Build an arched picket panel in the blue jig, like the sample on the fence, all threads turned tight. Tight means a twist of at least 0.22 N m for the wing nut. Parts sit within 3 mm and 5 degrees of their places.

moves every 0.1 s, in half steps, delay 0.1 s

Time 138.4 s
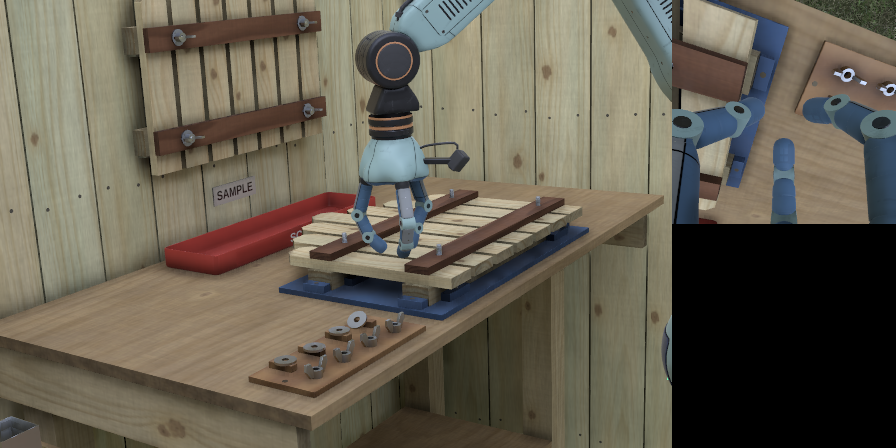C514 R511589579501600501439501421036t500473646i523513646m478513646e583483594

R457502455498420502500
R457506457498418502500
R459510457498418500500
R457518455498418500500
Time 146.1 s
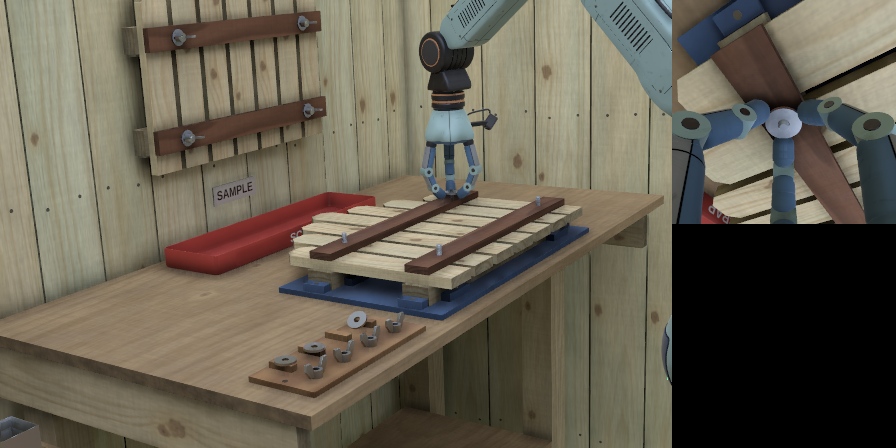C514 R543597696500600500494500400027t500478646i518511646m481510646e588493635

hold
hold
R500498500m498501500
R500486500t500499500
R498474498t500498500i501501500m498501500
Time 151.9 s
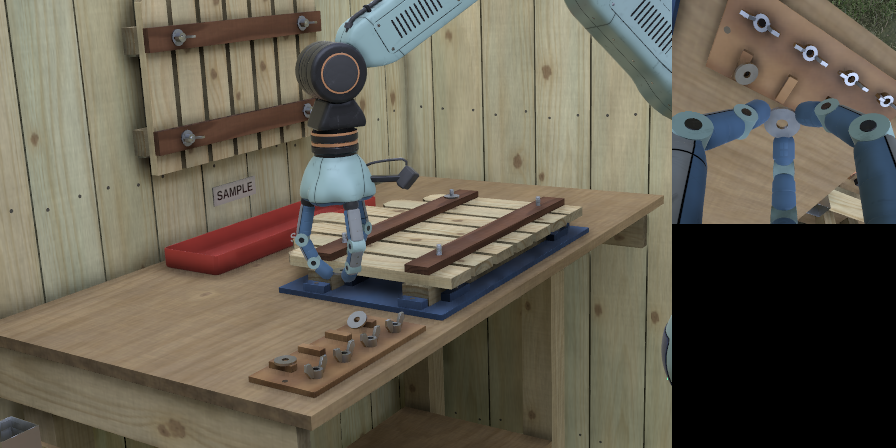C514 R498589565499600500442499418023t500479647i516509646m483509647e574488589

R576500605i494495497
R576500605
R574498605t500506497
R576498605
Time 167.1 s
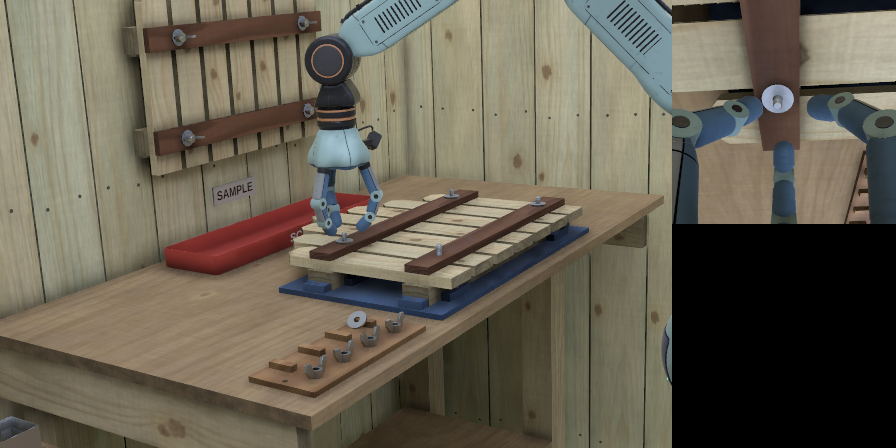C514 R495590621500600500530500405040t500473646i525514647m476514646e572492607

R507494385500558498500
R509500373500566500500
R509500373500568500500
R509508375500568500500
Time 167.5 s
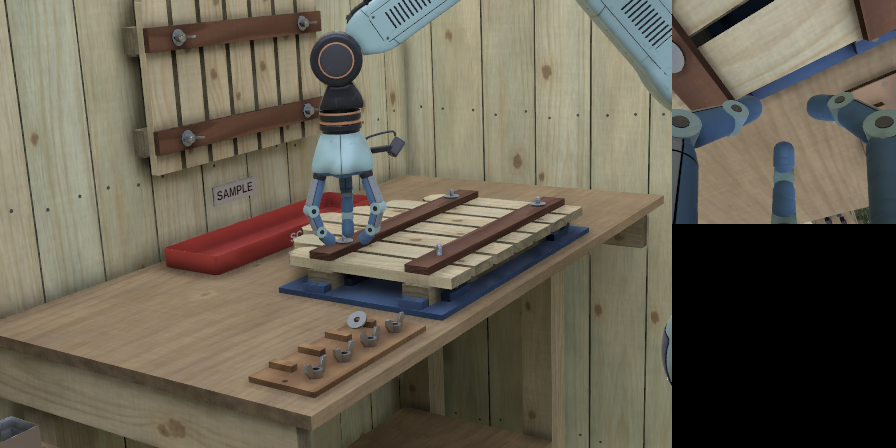C514 R497589594500600500484500401040t500473646i525514647m476514646e574489598

R507524379500566500500
R505544401498552500500
R505558429498538500500
R505560460498524500500
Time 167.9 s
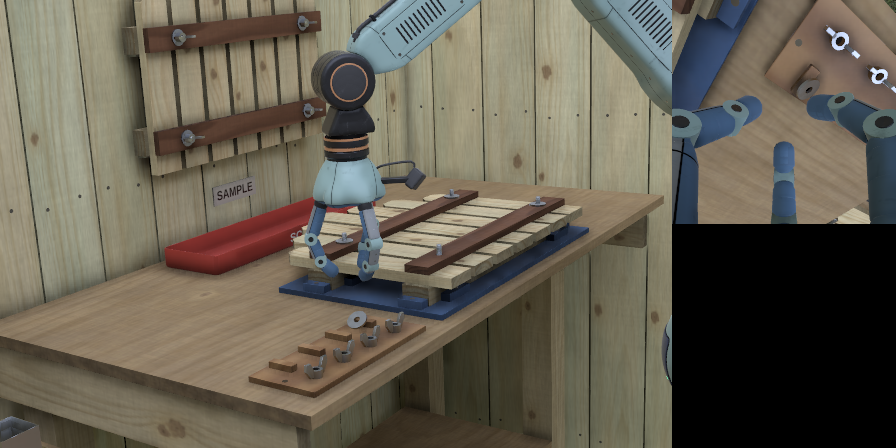C514 R498598573500600501446501416040t500473646i525514647m476514646e570491590

R501548484498510500500
R500528496
hold
hold
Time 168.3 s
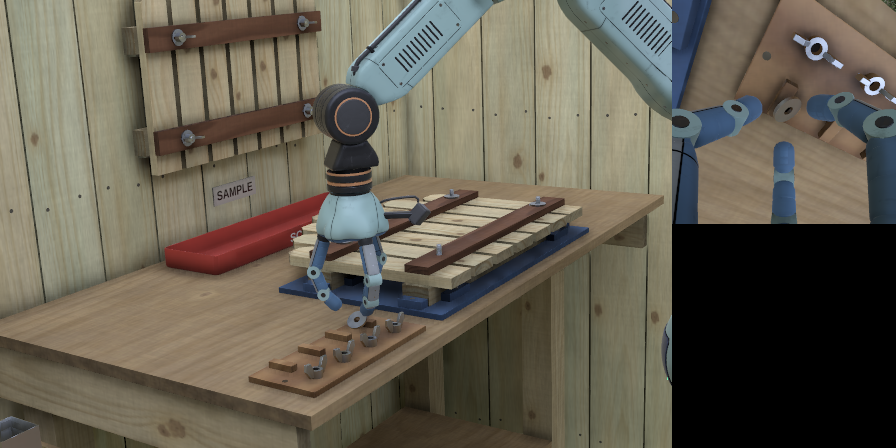C514 R498605570500600500442500418040t500473646i525514647m476514646e567494589

hold
R496502504504500502500
R490504507508500503500
R485504509512500505500
R483506513515500507500
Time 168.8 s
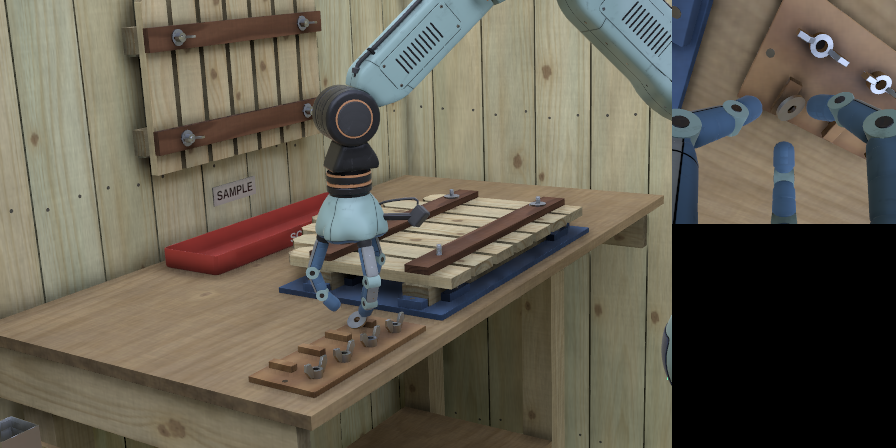C514 R497605571498600504442502418040t500473646i525514647m476514646e566495588

R485506511513500507500
R489504509510500505500
R494506506
R500508506
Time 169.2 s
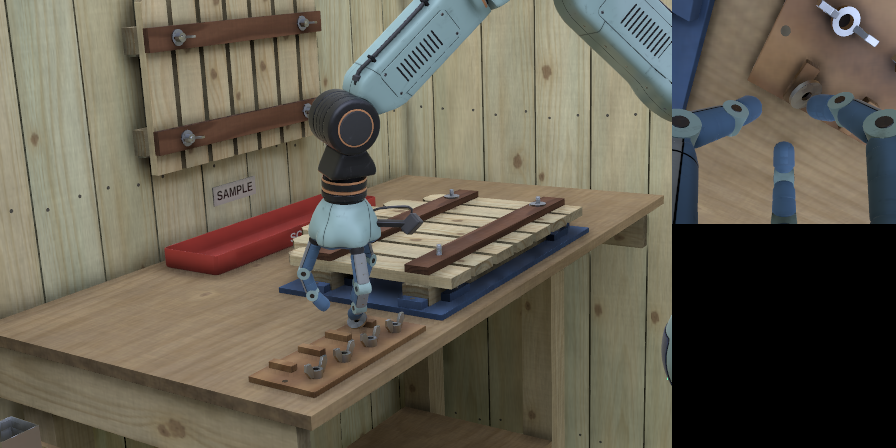C514 R494607574494599513442507419040t500473646i525514647m476514646e565496587

R504508506502500500500
R504504504
R502502504
R502500506i500499500
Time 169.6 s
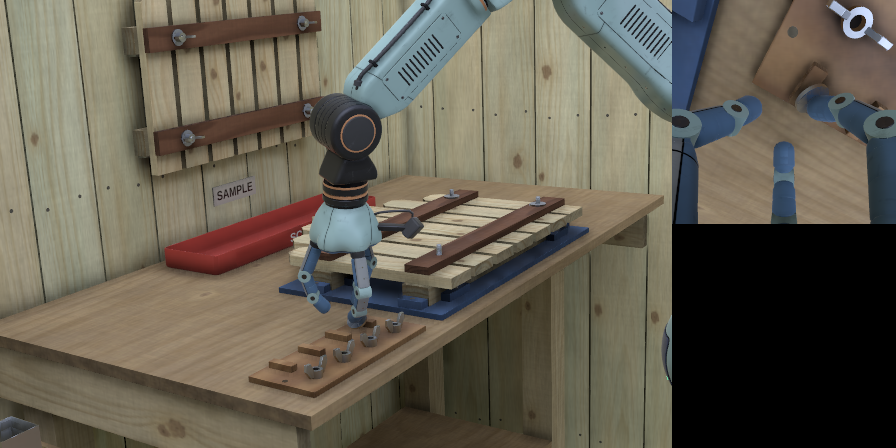C514 R494608575494599513442507419040t500473646i524515646m476514646e565496587

R505500508
R507500510i499498500
R507500510500500500500
R507502510i499494500
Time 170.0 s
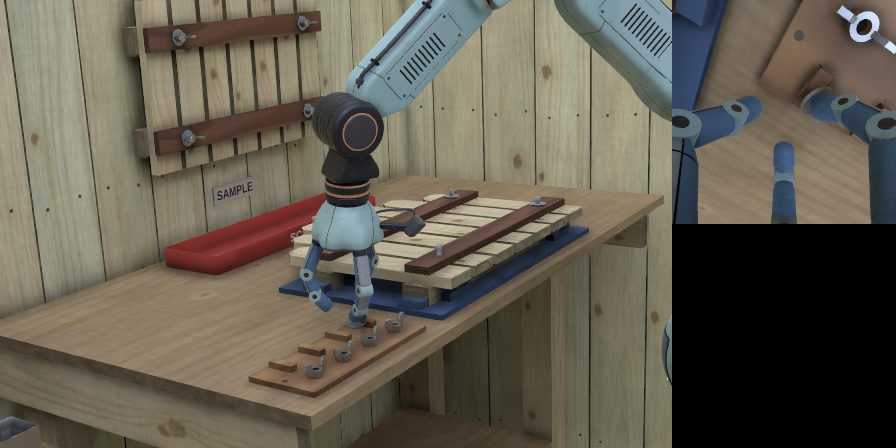C514 R495607576494599513442507419042t500473646i525519647m476514646e566495588

Ri498493499
R502502504
R502494504i497491499
R502488504i497490499
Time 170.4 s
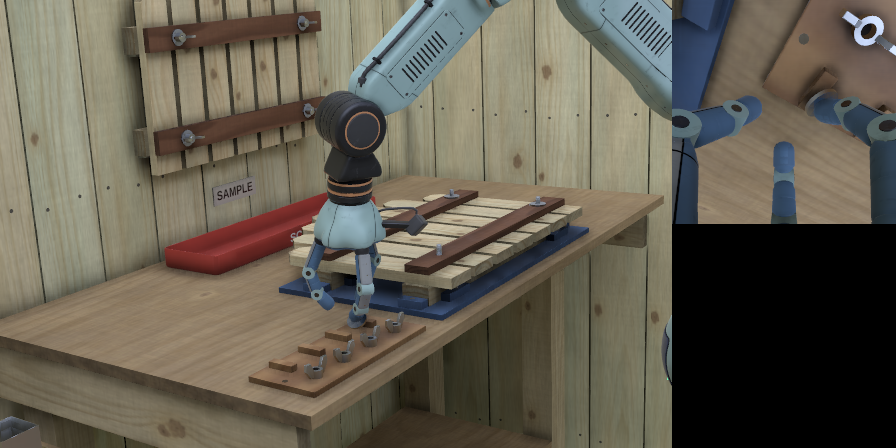C514 R496607577494599513442507419042t500473646i524521647m476514646e567494588

R504490496496500498500i498490499
R505494486492500497500i501498500
R506498479488500495500i502502500
R508498475485500493500
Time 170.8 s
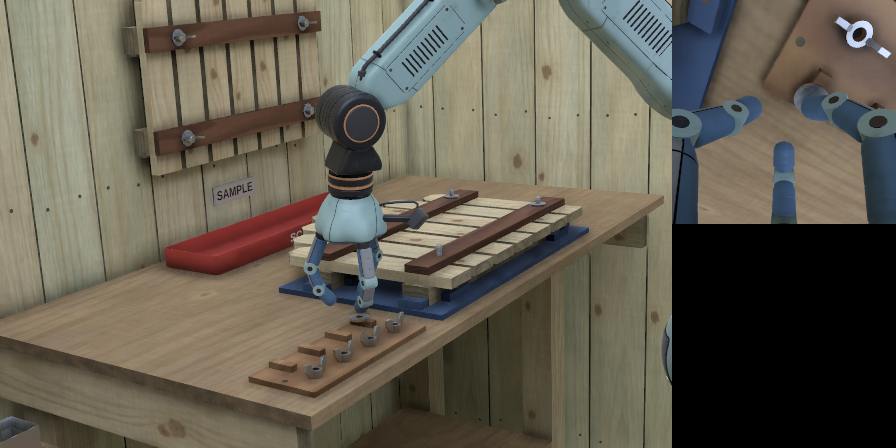C514 R497605575495599509442505419038t500473646i523511646m476514646e568494588

R506498477487500493500i501503500
R505498484490500495500
R503500492
hold
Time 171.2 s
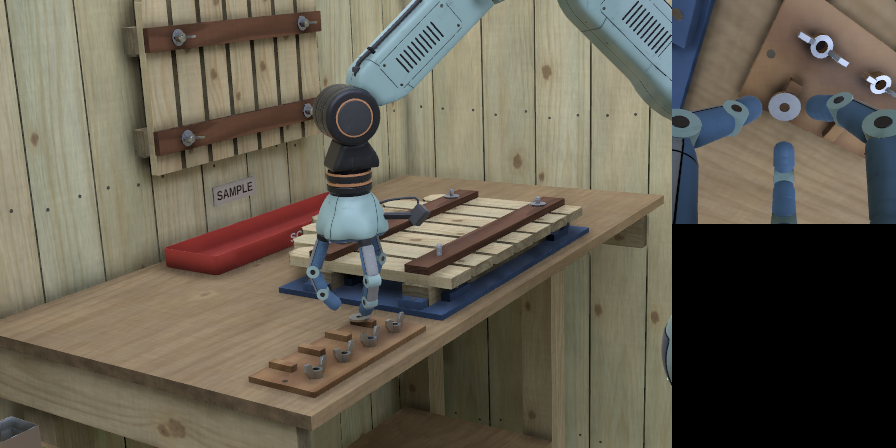C514 R498605570500600500442500419040t500473646i524514647m476514646e567494589

hold
hold
R500510500t500499500
R500520500
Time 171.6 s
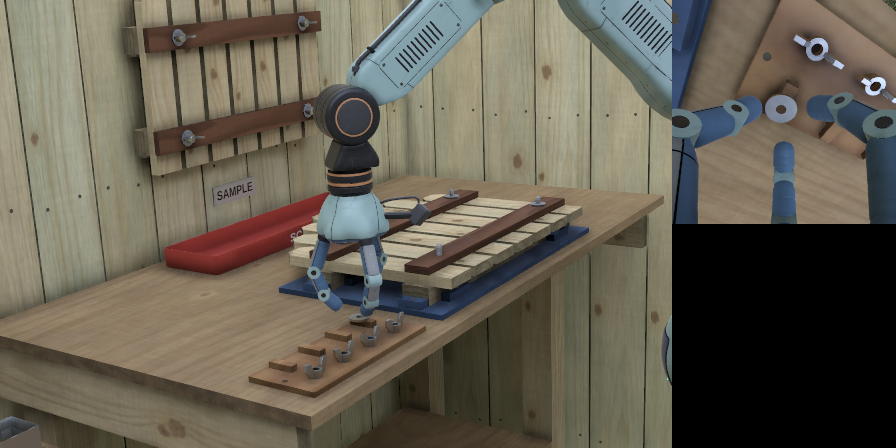C514 R498606570500600500442500419040t500472646i524514647m476514646e567494589

R498522500
R498520500t500505500i496498500m504498500
R500514500t500505500
R500506500t500505500i496497500m504498500
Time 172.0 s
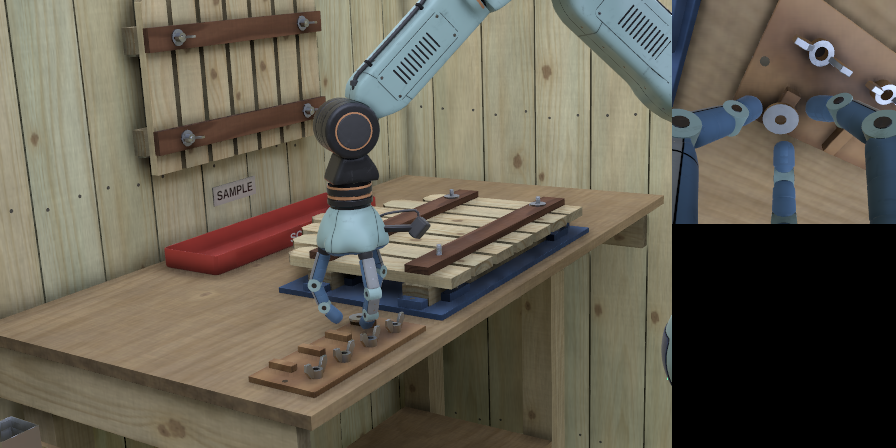C514 R498610570500600500442500419034t500475646i522513647m478513647e565496588

Rt500505500i496497500m504497500
Rt500505500i496497500m504497500
Rt500505500i496498500m504498500
Rt500505500i495498500m504498500
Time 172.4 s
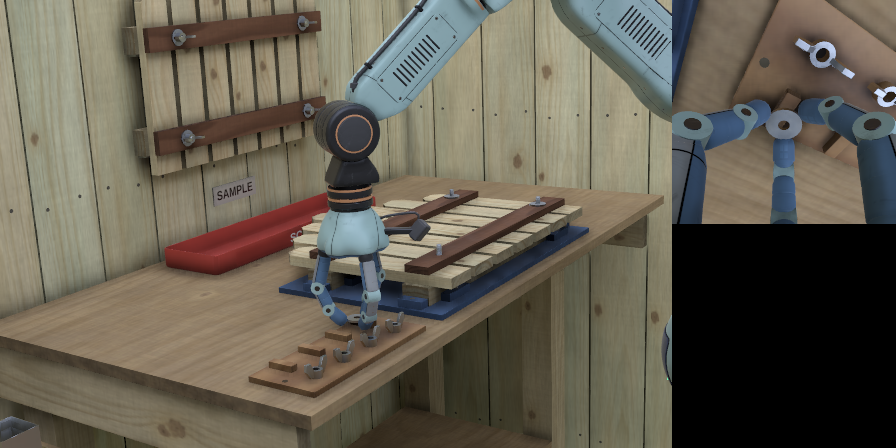C514 R498610570500600500442500419025t500480647i518510647m482510647e565496588

Rt500502499i497499499m503499499
Rt500504497i493496496m507496496
Rt500505497i493495496m507495496
R500498500
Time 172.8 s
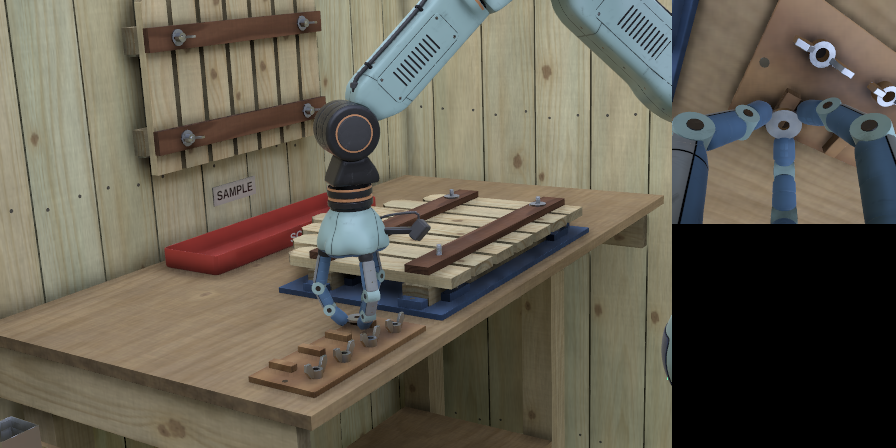C514 R498610570500600500442500419023t500481646i517510646m483510646e565496588

R500480500
R502460502m506497497
R509440511i494496497
R522426526
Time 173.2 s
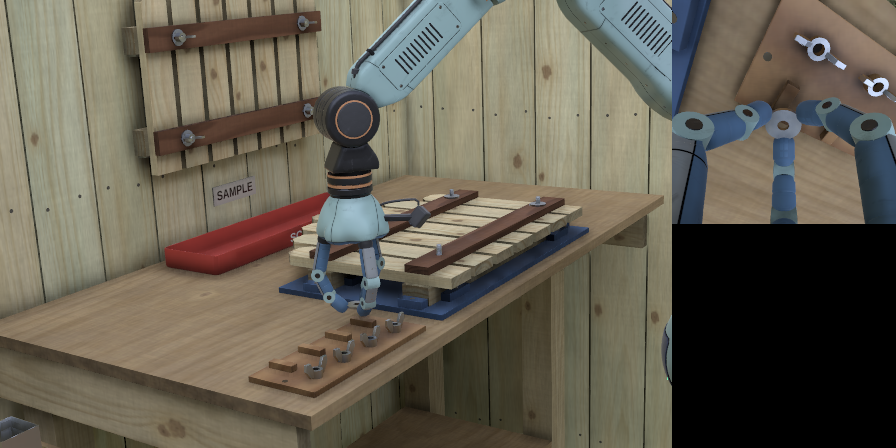C514 R499602571500600500442500419022t500481646i517509646m483510646e569492589

R544428551
R564442573
R575466589m505496498
R579488590500498498500
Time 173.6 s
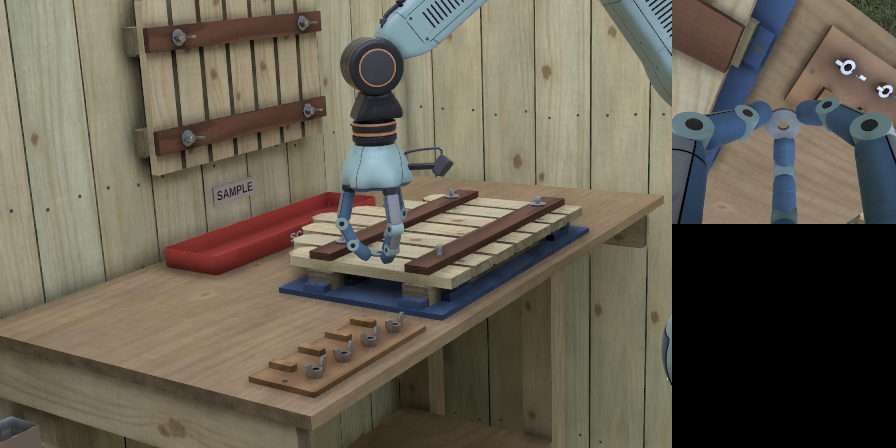C514 R511590586499600500442499419022t500481646i517509646m483510646e584482596

R574498583
R561502570
R544510551
R526518530
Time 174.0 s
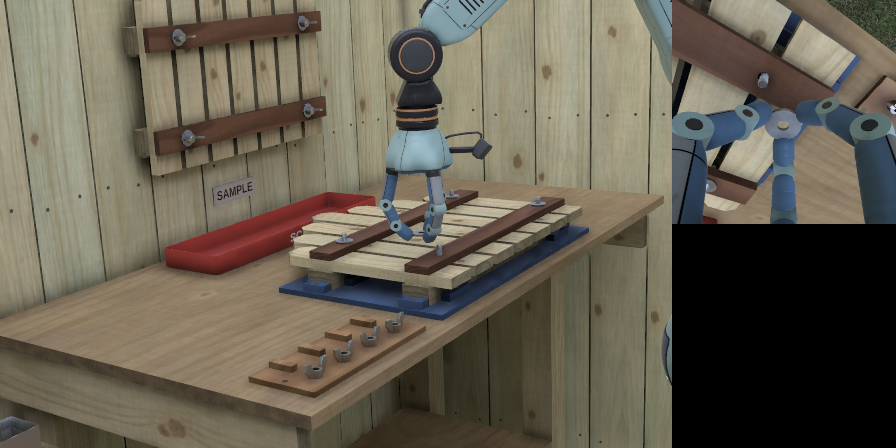C514 R525590601500600500443499418023t500481646i517509646m483510646e595477600

R511514513
hold
hold
R500500500
hold
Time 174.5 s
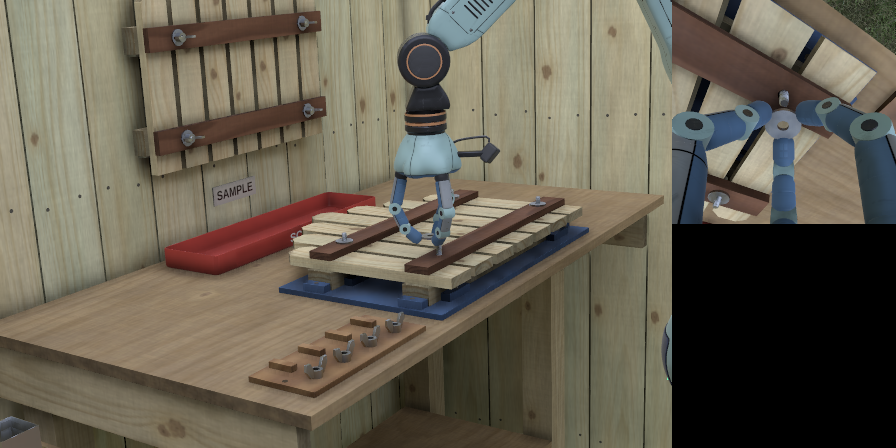C514 R526592603500600500443500418023t500481646i517509646m483510646e595477601

R504502500
R510504499
R512504497
R510504497
R508506499
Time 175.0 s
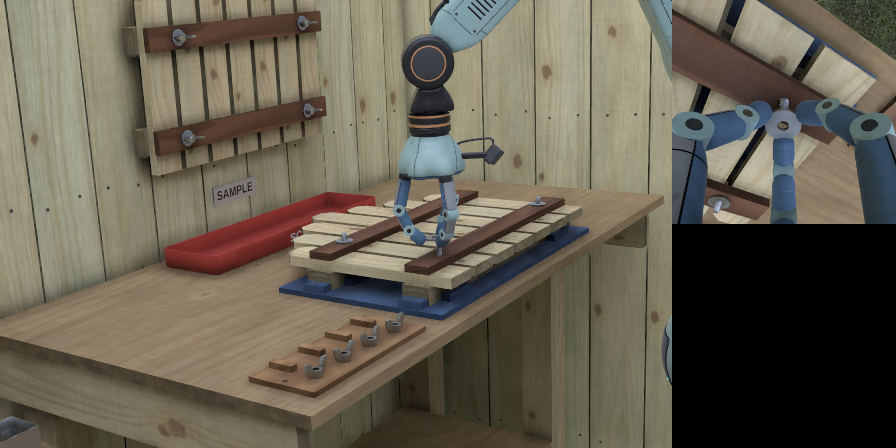C514 R528593603500600500443500418023t500481646i517509646m483510646e596477601

R506508500
R502506500
R500506500i495496497m505495497
R500508500
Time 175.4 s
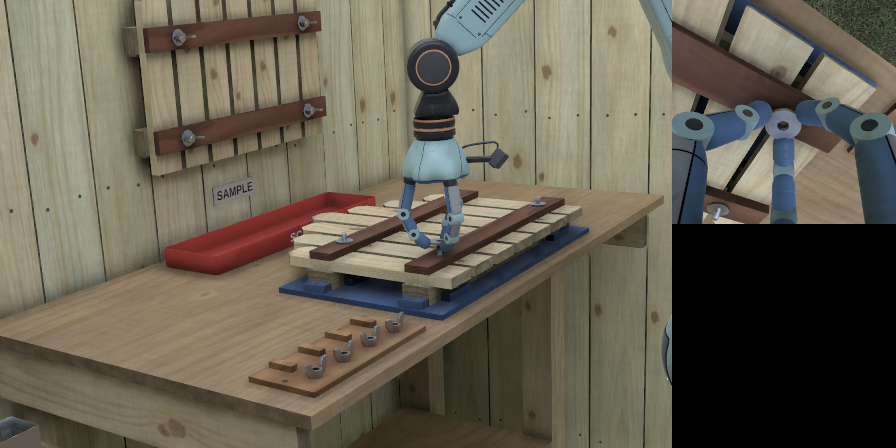C514 R529594603500600500443500418023t500481646i517509646m483510646e596477601

R500508500
R500508500
R500508500
hold
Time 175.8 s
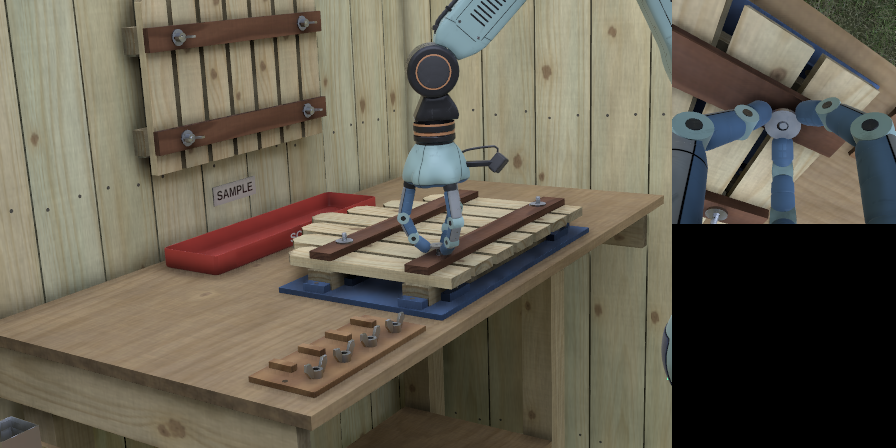C514 R529596603500600500443500418023t500481646i517509646m482509646e594478601

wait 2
Rt500503499i498498499m503498499
Rt500501500i499500500m501500500
Rt500498500i502501500m498501500
Rt500496500i503502500m497502500
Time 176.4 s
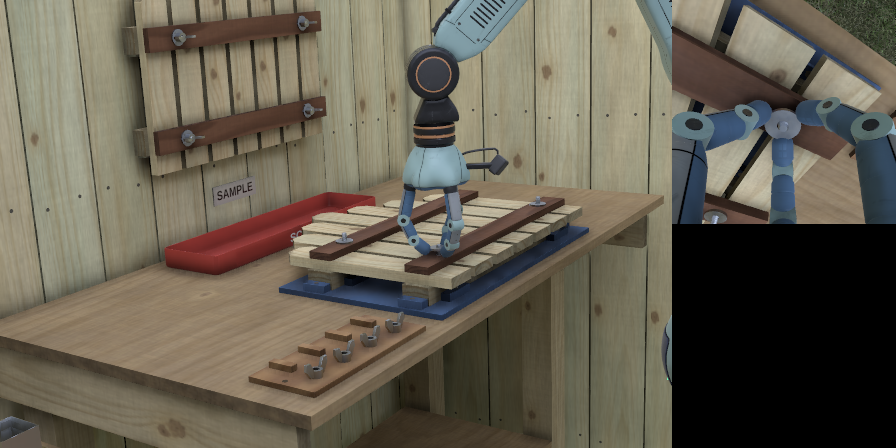C514 R529597603500600500443500418024t500480647i517510646m482509646e594478601

hold
hold
Rt500499500m499501500
Ri501501500
R500492500m501501500
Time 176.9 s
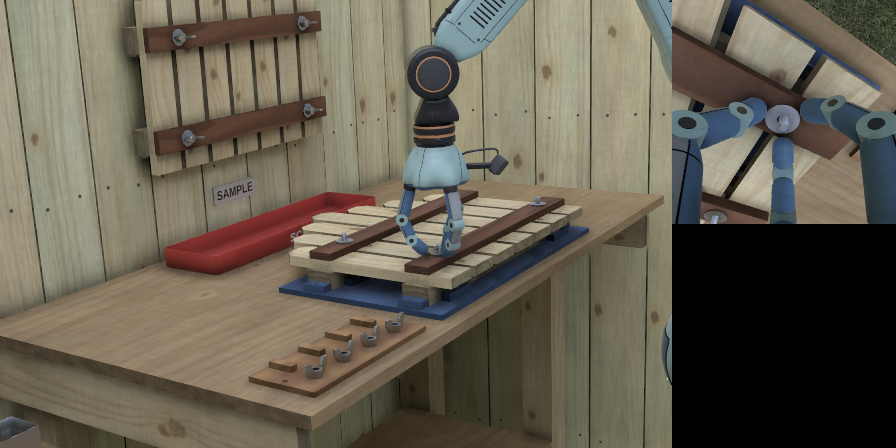C514 R529597603500600500443500418031t500476647i520511646m479511646e594478601

R500476500
R491468485500494500500
R479470457500484500500
R464480426500474500500
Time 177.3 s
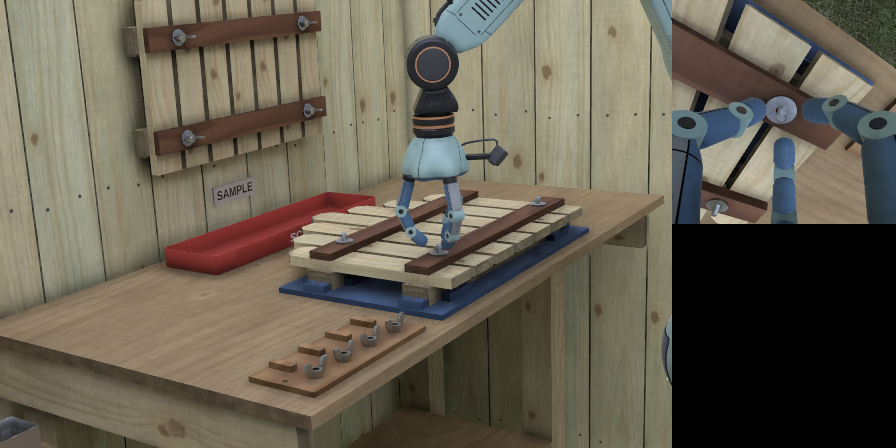C514 R528591600500600500446500416031t500476647i521512646m480512646e596477600

R451492401500464500500
R446506390498458500500
R443516386498456500500
R452534399498462500500
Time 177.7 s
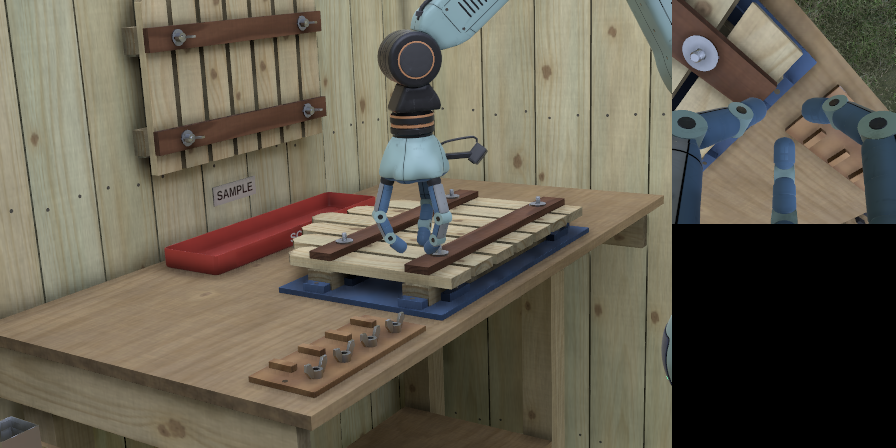C514 R518591579500600500471501404031t500476647i521512646m480512646e585481593

R462554421498470500500
R476560452498482502500
R488556477498492502500
R497538492
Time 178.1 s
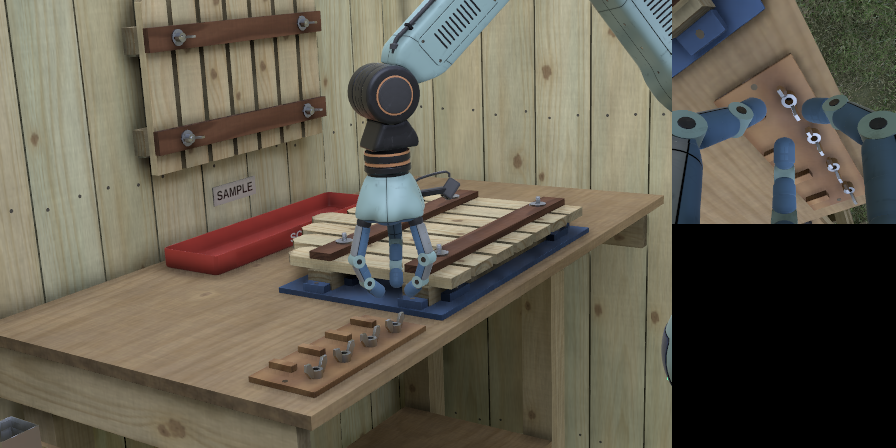C514 R510601564500600500490500401031t500476647i521512646m480512646e574488587

R500518498500498500500
hold
hold
R500512502
